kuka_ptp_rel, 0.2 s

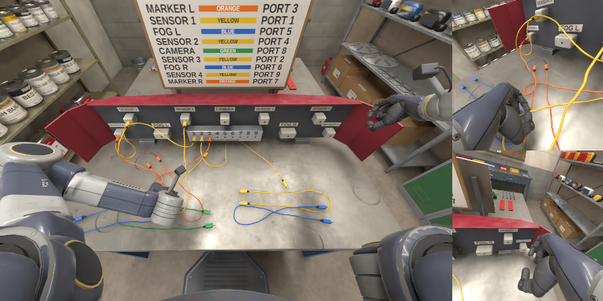R joints 93 94 -76 97 -90 62 -137, 478 -437 1101, 19 33 -93, 87 -49 0, 16, tips 17 25 106, 17 68 107, 7 44 74, -10 40 66, -21 39 59. L joints 43 76 -135 125 -157 98 -3, 364 220 841, 34 -14 -93, -37 -93 0, 0, tips 18 -38 106, 19 -50 108, 7 -44 65, -10 -41 57, -22 -41 52. Torso joints 580. Base. Head 0 52. Camera 107 0 1435, 61 0 -79, 0 -100 0

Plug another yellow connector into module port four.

R: PTP_REL {A1 0.06, A2 -0.09, A3 -0.09, A4 0.13, A5 -0.12, A6 -0.10, A7 0.05}
R: GRIP(15.5)
L: PTP_REL {A1 -8.25, A2 -1.50, A3 3.56, A4 2.09, A5 8.57, A6 8.62, A7 9.65}
L: SET_thumb({thumb_x 0.8, thumb_y -4.0, thumb_z -2.9})
L: SET_index({index_x 0.8, index_y 3.5, index_z -2.9})
L: SET_middle({middle_x 0.0, middle_y -0.5, middle_z -1.0})
L: SET_ring({ring_x 0.1, ring_y -0.8, ring_z -1.1})
SET_torso({t1 1.0})
